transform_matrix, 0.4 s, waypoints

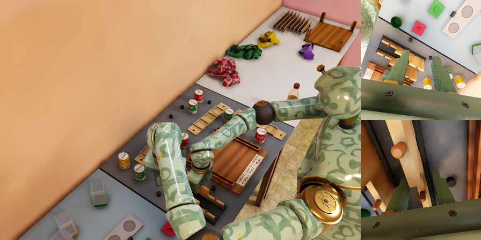R 495 122 49, 0 0 -100, -5 -100 0, 38. L 505 327 302, 0 0 -100, 96 27 0, 38. Base. Camera 161 803 1142, 38 -61 -70, -84 -54 2
right matrix: 0.999 -0.048 -0.004 0.495 -0.048 -0.999 -0.001 0.122 -0.004 0.001 -1.000 0.049; gripper: 0.038
left matrix: -0.267 0.964 -0.003 0.505 0.964 0.267 -0.001 0.327 0.000 -0.004 -1.000 0.302; gripper: 0.038
base: 0.000 0.000 0.000

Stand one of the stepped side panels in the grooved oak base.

right matrix: 0.999 -0.049 -0.009 0.495 -0.049 -0.999 0.003 0.122 -0.009 -0.002 -1.000 0.049; gripper: 0.000
left matrix: -0.273 0.962 -0.004 0.506 0.962 0.273 0.000 0.327 0.001 -0.004 -1.000 0.302
